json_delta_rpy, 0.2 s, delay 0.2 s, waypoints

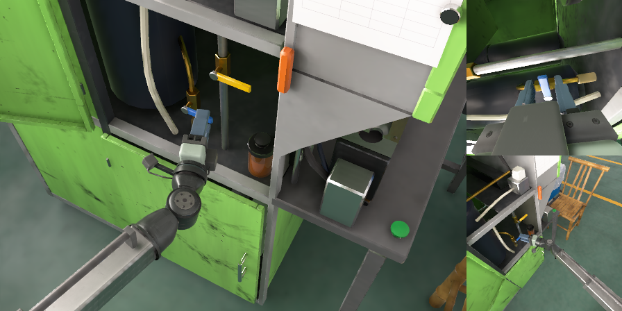R 172 1084 900, -34 94 0, 0 0 -100, 38. Camera 574 487 1805, -27 50 -82, 88 48 0

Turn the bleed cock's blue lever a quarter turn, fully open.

{"arm": {"position": {"x": -0.2, "y": 9.0, "z": 0.0}, "rotation": {"roll": 0.1, "pitch": 0.9, "yaw": 0.1}, "grip": 0.25}}
